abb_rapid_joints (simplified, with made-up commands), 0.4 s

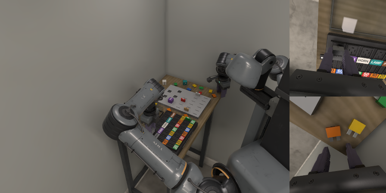R joints 109 27 -134 59 -69 26 -138, 638 -362 16, 4 -9 -99, 98 -18 6, 42. L joints 124 31 -124 99 -69 26 4, 516 204 89, 1 -1 -100, 51 -86 2, 27. Torso joints 382. Base. Camera -190 503 948, 72 -28 -64, -42 -91 -7
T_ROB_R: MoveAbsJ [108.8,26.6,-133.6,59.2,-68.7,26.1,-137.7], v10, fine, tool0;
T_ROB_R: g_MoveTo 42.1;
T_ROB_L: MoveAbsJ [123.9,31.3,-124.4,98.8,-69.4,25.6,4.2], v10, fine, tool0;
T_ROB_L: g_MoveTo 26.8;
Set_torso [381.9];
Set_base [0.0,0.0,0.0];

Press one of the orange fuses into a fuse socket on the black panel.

T_ROB_R: MoveAbsJ [111.7,27.1,-132.4,61.0,-70.7,26.8,-137.0], v80, fine, tool0;
T_ROB_L: MoveAbsJ [123.4,31.3,-124.5,99.0,-69.1,25.1,4.4], v20, fine, tool0;
T_ROB_L: g_MoveTo 0.0;
Set_base [0.1,-0.1,0.0];
